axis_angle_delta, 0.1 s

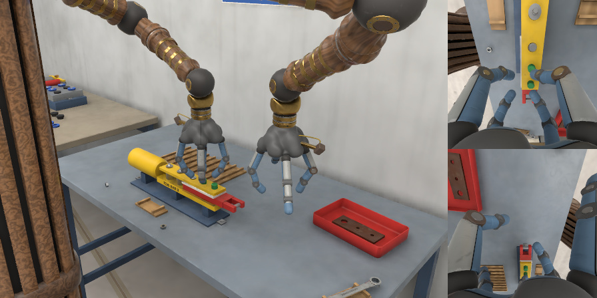R 488 -316 201, 0 0 -100, -71 70 0, 79, tips 0 -50 179, 144 0 160, 0 49 179, -144 0 160. L 448 -47 168, 1 0 -100, 70 71 1, 52, tips 0 36 180, 35 0 178, 0 -35 179, -36 0 179. Base. Camera -339 -927 735, 65 65 -38, 71 -71 0

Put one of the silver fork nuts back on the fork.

right position: 0.0 0.0 0.0; gripper: 8.0; thumb: 0.0 0.0 0.0; index: 0.3 0.0 -0.3; middle: 0.0 0.1 0.0; ring: -0.3 0.0 -0.2
left position: -0.1 -0.1 0.3; rotation: 0.19 0.97 0.13 0.2; gripper: 5.1; thumb: 0.0 -0.1 -0.1; index: 0.0 0.0 0.0; middle: 0.0 0.0 0.0; ring: 0.1 0.0 0.0
base: 0.0 0.0 0.0
